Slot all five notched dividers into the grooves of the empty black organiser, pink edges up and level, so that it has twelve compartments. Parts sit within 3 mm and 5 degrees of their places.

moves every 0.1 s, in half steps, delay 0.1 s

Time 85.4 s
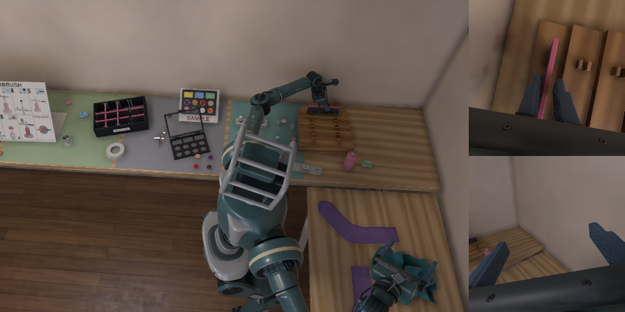C555 R628764358567507574573477436110e565827297 L618878593546589498494501400018e529828554

hold
hold
L500500500500500500481
hold
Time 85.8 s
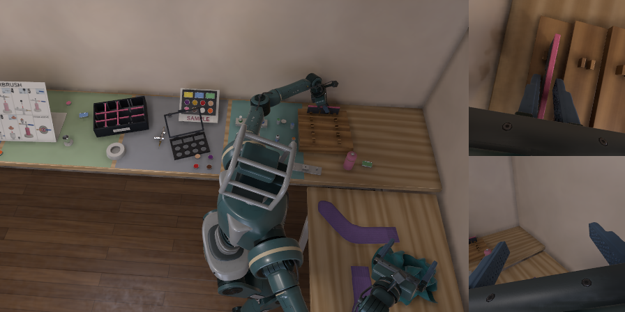C555 R628764358567507574573477436110e565827297 L618878593546589498494501400016e529828554

hold
hold
L500500500
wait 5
L497500501
hold
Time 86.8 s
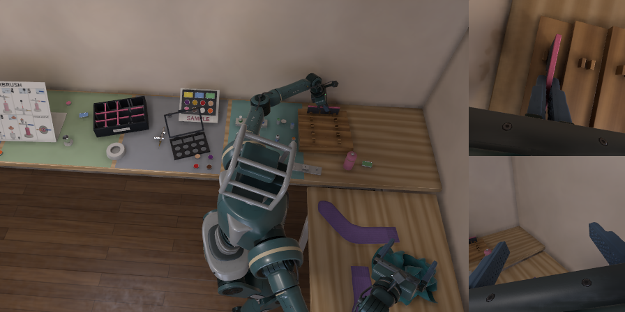C555 R628764358567507574573477436110e565827297 L618878593546589498493501400005e529828554

hold
hold
L500482500
L500460500
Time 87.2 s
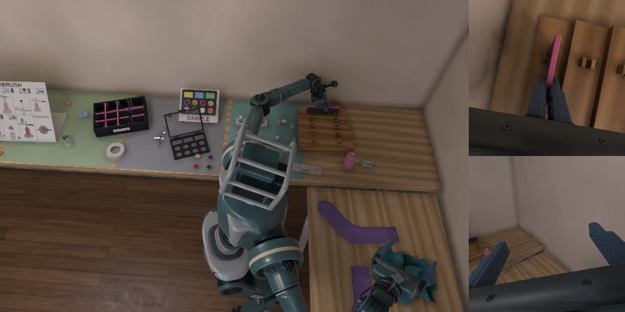C555 R628764358567507574573477436110e565827297 L618878593546589498493501400005e528828554

L500434500
L500418500
L500404500
L500396496499504502500
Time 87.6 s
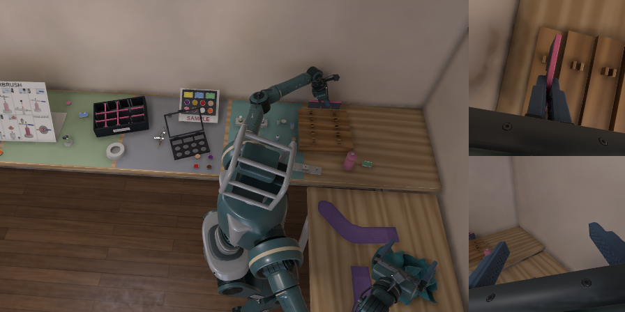C555 R628764358567507574573477436110e565827297 L618863593546589498494501400005e529822555

L497394488499508502500
L491398479502512501500
L482406460502524501500
L473420441499536502500
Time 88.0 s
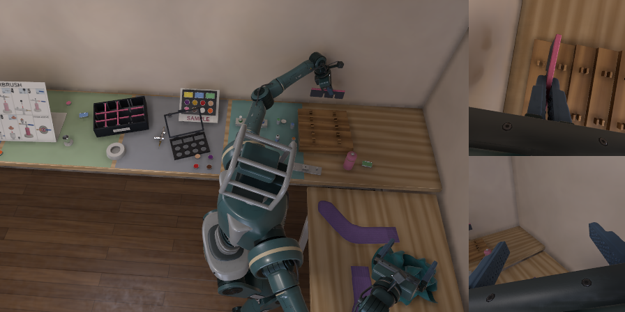C555 R628764358567507574573477436110e565827297 L616841589546589496487502401005e530815555

L465450423498550504500
L459480411500560504500
L456498414501564503500
L455502422501566503500
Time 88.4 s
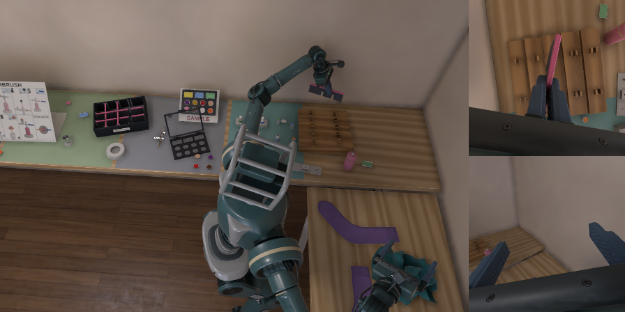C555 R628764358567507574573477436110e565827297 L608832573539590480451502413005e524815556

L455502431501566503500
L454502439501564503500e486498503
L456504449501560503500e490498502
L461504458501554503500e495500502
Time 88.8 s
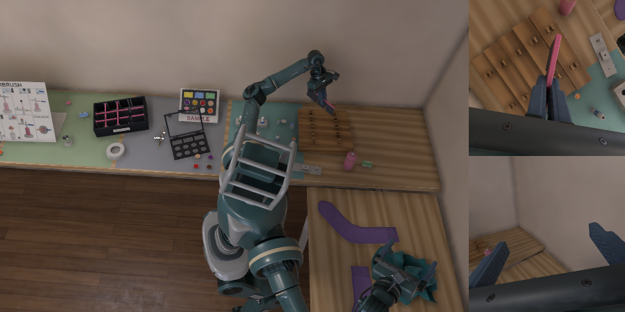C555 R628764358567507574573477436110e565827297 L599833559524591467417502444005e521815556

L471502471499540502500e500502500
L482500481499528502500e502500501
L491500490e502500501
L498500495500504500500e502500501
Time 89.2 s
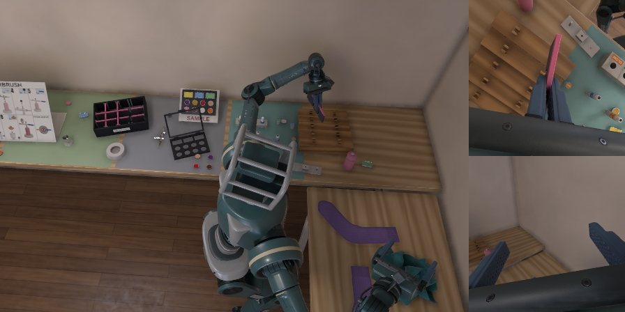C555 R628764358567507574573477436110e565827297 L593833553513592463405501468005e521815556

Le500500500
hold
B499500500
B497501501
B492503502
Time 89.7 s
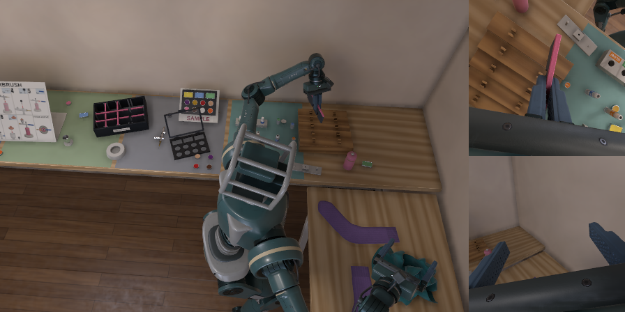C555 R628764358567507574573477436110e565827297 L593833553513592462405501469005e520815557

B486506503
B480509503
B475511505
B470512506
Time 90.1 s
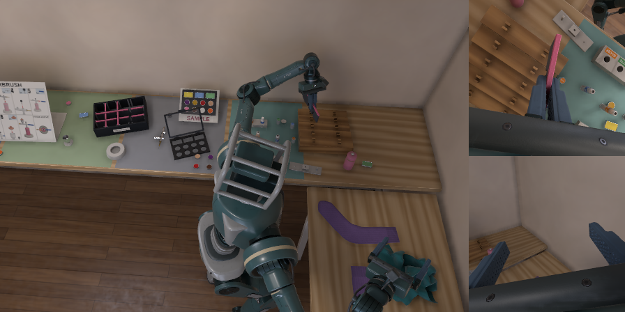C555 R621764360567507574574477436110e557827299 L585833555513592463405501468005e510815558

B464514507
B459516508
B454518509
B451520509
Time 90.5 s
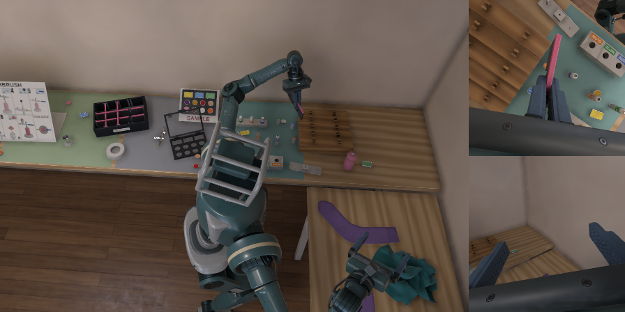C555 R605764365565507576575477438110e542827303 L565833559514592463406501466005e489815560

B447522510
B443523511
B440524512
B437525512
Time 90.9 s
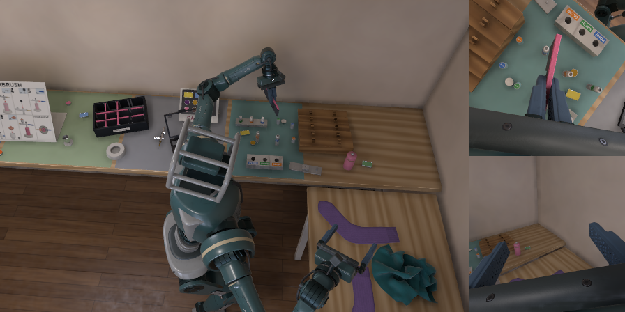C555 R582764372562507578577477440110e520827308 L536833564515592463407501463005e459815563

B435526513
B433526513
B432527514
B431527514
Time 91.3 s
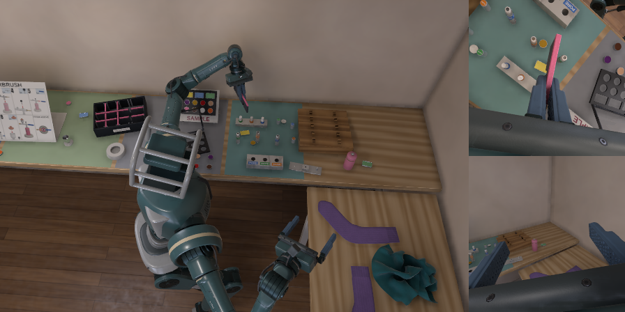C555 R554764379559507580579477443110e495827312 L500833569517592464409501459005e423815565

B430528513
B430528513
B430528513
B432527514
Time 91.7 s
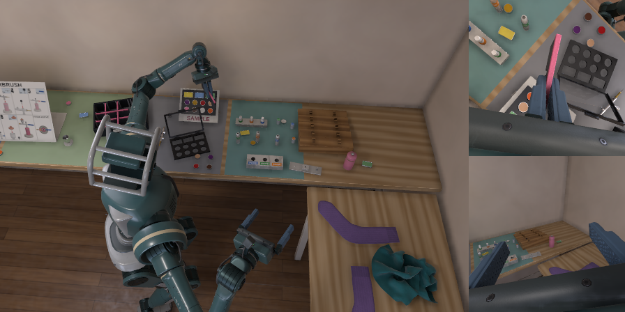C555 R524764385556507582581477447110e467827316 L462833573518592465410501456005e385815566

B434526513
B436525513
B438525512
B441524511
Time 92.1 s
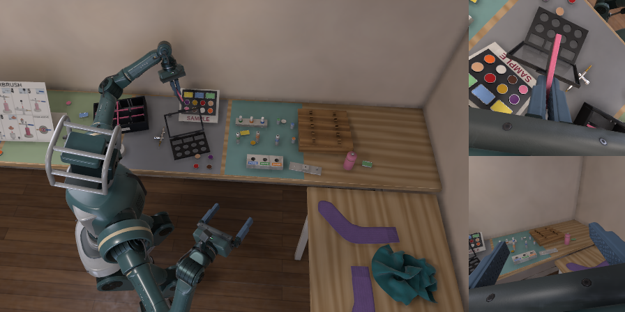C555 R495764390553507585583477450110e442827319 L427833575520592465412501452005e350815565

B445522510
L502500501 B449520510
B452519510
B457517509
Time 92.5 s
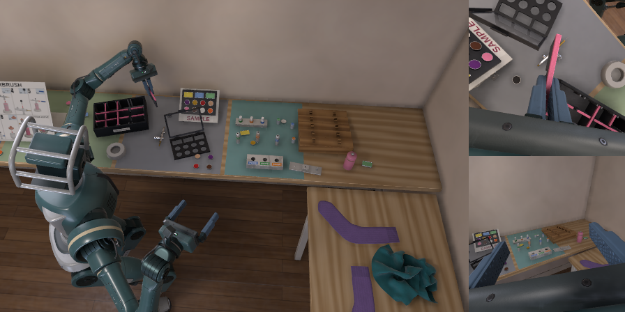C555 R471764393550507586585477452110e421827320 L397833576521592466414501449005e322815564

B462515507
B467514506
B472512506
B477509505
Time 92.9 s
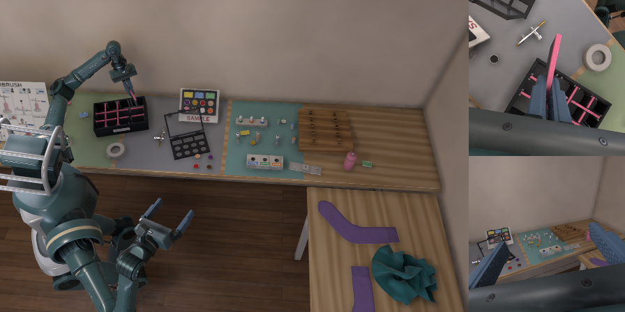C555 R455764394548507587586477454110e407827320 L377833576522592467415501448005e304815562

B483507503
B489504502
B495502501
hold
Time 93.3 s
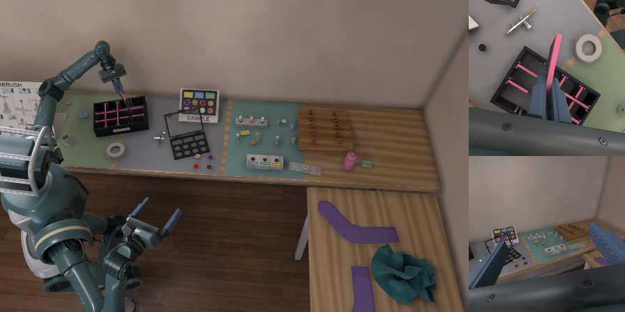C555 R448764395548507588586477455110e402827320 L368833576522592467415501447005e297815562

hold
hold
hold
L499500502500506500500
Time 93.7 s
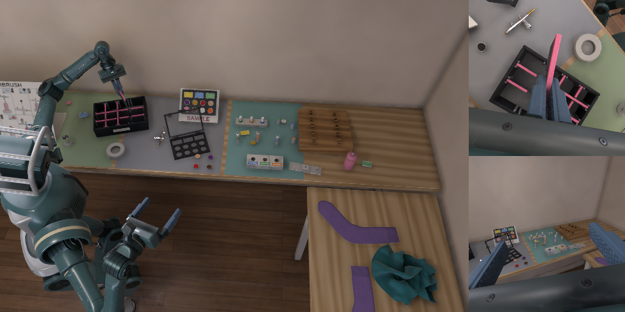C555 R449764395548507588586477455110e402827321 L369833576522592467415501447005e297815562

L500502504500512500500
L501508509500518500500
L502516512500524500500
L503532514502530501500
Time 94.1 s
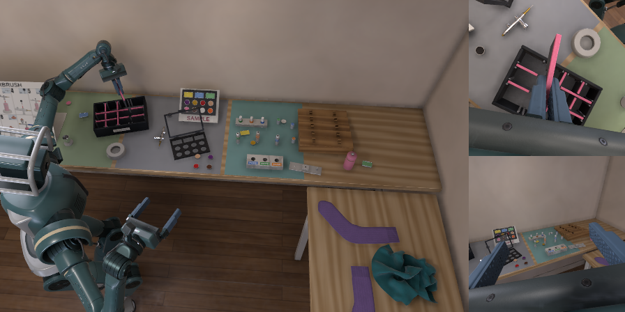C555 R449764395548507588586477455110e402827321 L369835577517592464409501458005e301816562

L502552516502532501500
L501574513500526500500
L500590511500518500500
L500588506500512500500
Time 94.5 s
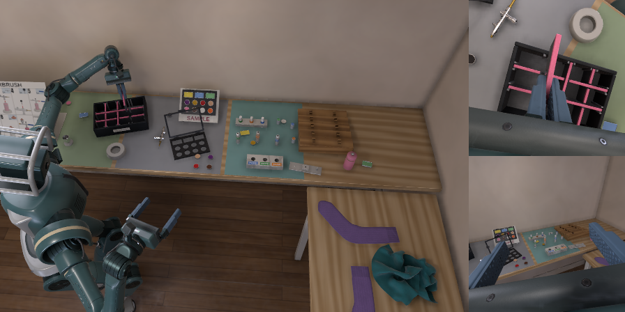C555 R449764395548507588586477455110e402827321 L369849580510592462403500477005e303819562

L500578504
L501558503
L500538500
L500518500
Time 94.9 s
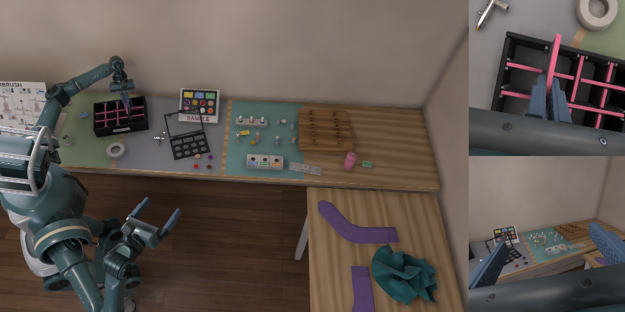C555 R449764395548507588586477455110e402827321 L369862581509592462402500479005e302823562

hold
L500500500
L500500500500502500500
hold
L500498500
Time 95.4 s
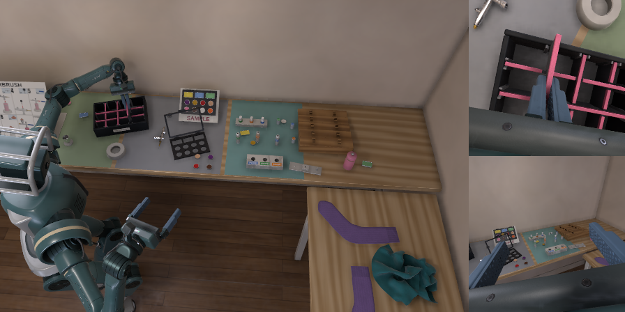C555 R449764395548507588586477455110e402827321 L369863581508592462402500480005e302823562

hold
hold
hold
L503500499
hold
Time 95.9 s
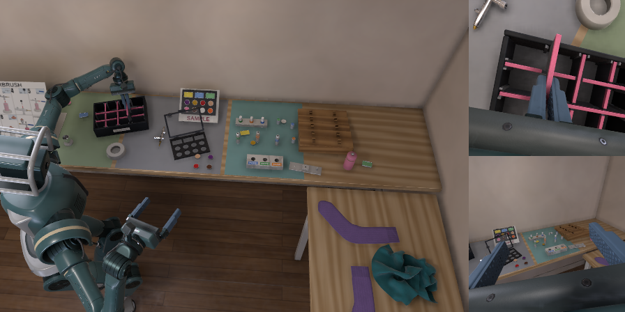C555 R449764395548507588586477455110e402827321 L369863581508592462402500480005e302823562

hold
hold
L500502500
L500506500
L498510499
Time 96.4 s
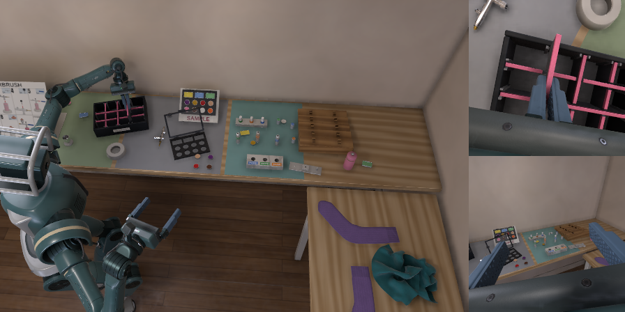C555 R449764395548507588586477455110e402827321 L369864581508592462402500480005e302823562

L497510501
L500510500
L501510498
L502512496
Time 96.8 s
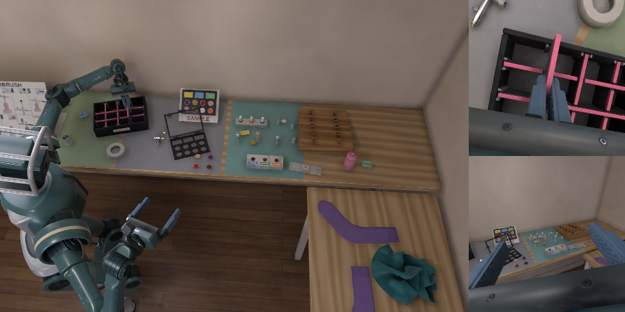C555 R449764395548507588586477455110e402827321 L369866581508592462402500480005e302824562

L501512498
L500512500
L500510500498500499500
L500510500494500498500
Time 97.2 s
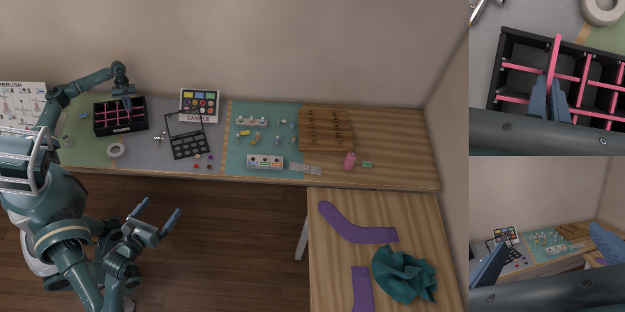C555 R449764395548507588586477455110e402827321 L369868581508592461402500480005e302825562

L500510500494500500500
L500512500494500500500
L500512500494500500500
L500512500
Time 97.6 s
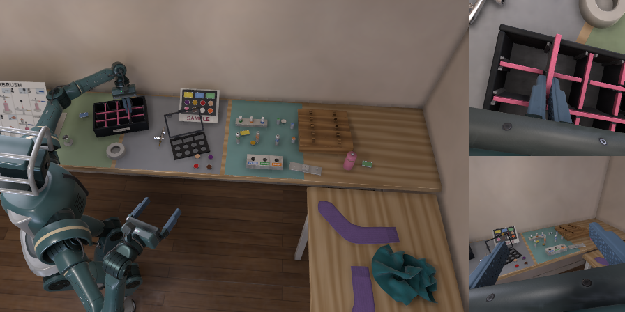C555 R449764395548507588586477455110e402827321 L369871581509590457402500480005e303826561

L500510500498500499500
L500510500
L500512500
L500512500
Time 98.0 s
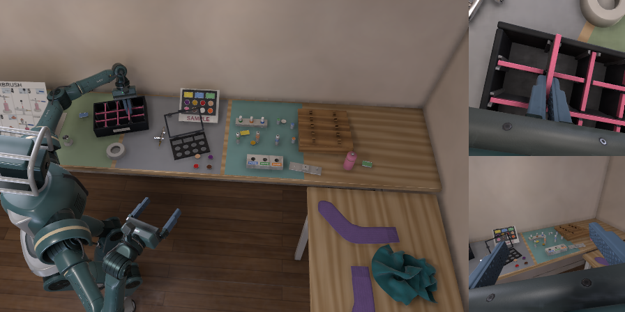C555 R449764395548507588586477455110e402827321 L369873581509589456402500480005e303827561

L500512500
L500512500
L500512500
L500512500
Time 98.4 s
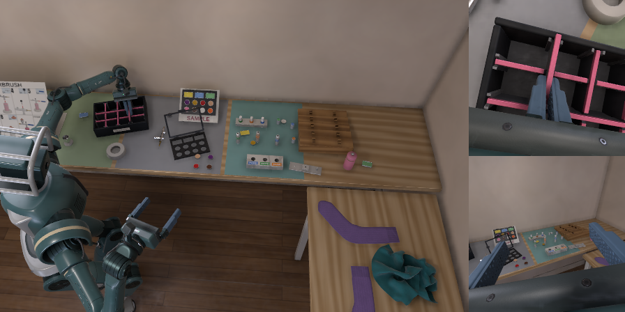C555 R449764395548507588586477455110e402827321 L369876581509589456402500480005e303827561

L500510500
L500510500
L500512500
L500512500
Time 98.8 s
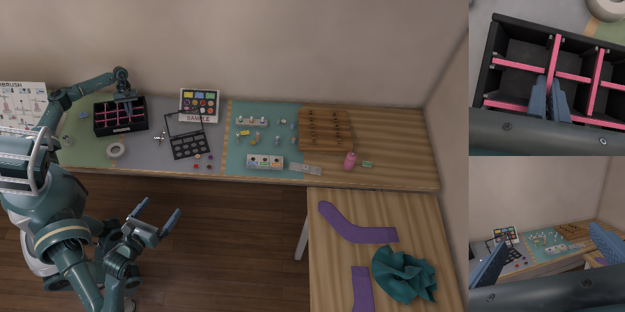C555 R449764395548507588586477455110e402827321 L369878581509589456402500480005e303828561

L500512500
L500508500
L500504500
hold
hold
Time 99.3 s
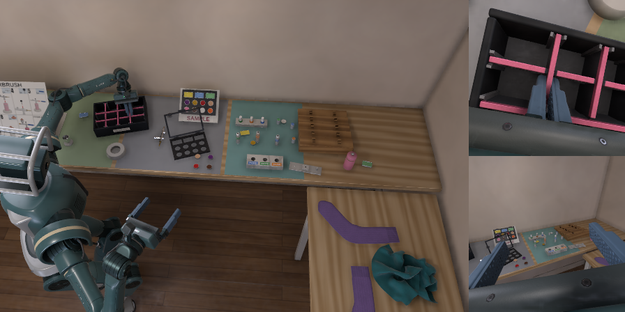C555 R449764395548507588586477455110e402827321 L369879581510589456402501480005e303829561

L500502500500500500510
L500500500
hold
hold
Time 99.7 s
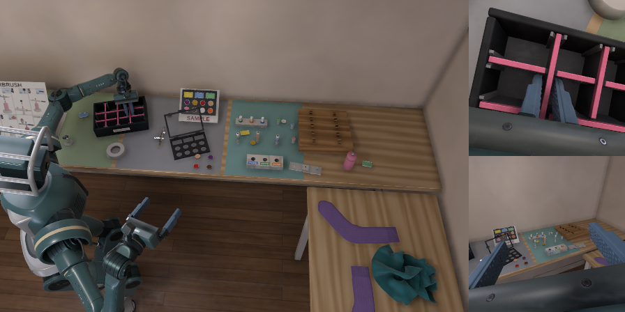C555 R449764395548507588586477455110e402827321 L369880581509589456402500480015e303829561

hold
hold
hold
hold
hold
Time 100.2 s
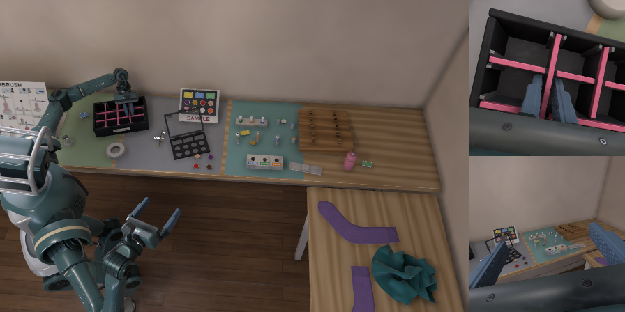C555 R449764395548507588586477455110e402827321 L369879581510589456402501480015e303829561

L500480500500500500507
L500458500
L500430500
L500412500500500500506
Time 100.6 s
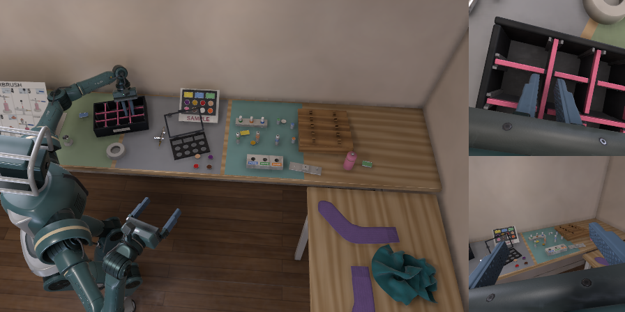C555 R449764395548507588586477455110e402827321 L369871581510589456402501480022e303826561

L499398497
L496392494500500500516
L492394488497500501500
L490398483497500501540e500456504
